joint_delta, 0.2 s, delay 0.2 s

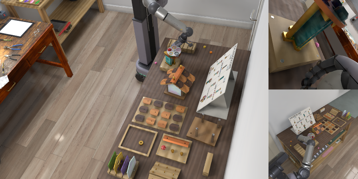R joints 124 46 24 82 -74 -90 155, 445 -394 40, 0 0 -100, -74 -67 0, 14, tips 13 25 104, 20 52 105, 5 51 106, -8 34 51. Torso joints 737. Base. Camera 1224 -1727 1527, -45 46 -77, 81 57 -13

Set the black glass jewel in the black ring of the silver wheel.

R552506490527489479472486t500507498i500497499m500497498r500501499 B500500500
